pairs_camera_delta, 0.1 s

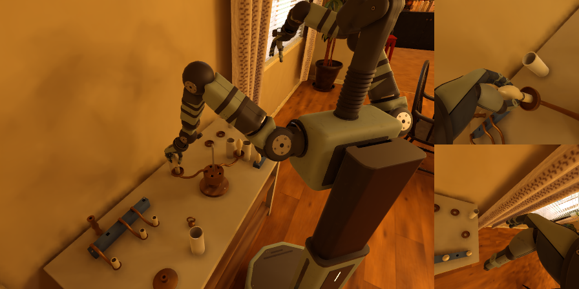R 274 -406 1052, 2 80 60, -25 -57 78, 81, tips 13 -11 103, 20 89 104, 5 90 105, -9 34 55. L -189 75 1035, 2 81 59, 89 25 -38, 24, tips 13 -21 104, 21 -58 105, 5 -57 105, -9 -36 47. Base. Camera 1642, -2 -80 -60

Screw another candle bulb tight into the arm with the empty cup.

R: position x=+0 y=+0 z=+0 thumb thumb_x=+0 thumb_y=+0 thumb_z=+0 index index_x=+0 index_y=+0 index_z=+0 middle middle_x=+0 middle_y=+0 middle_z=+0 ring ring_x=+0 ring_y=+0 ring_z=+1 | L: position x=+0 y=+1 z=+1 rotation rx=+0.9 ry=+19.7 rz=+14.2 grip=-15 thumb thumb_x=+2 thumb_y=-19 thumb_z=-6 index index_x=-2 index_y=+12 index_z=-4 middle middle_x=+0 middle_y=+8 middle_z=-3 ring ring_x=+0 ring_y=+0 ring_z=+0 | base forward=+0 left=+0 turn_left=+0.0
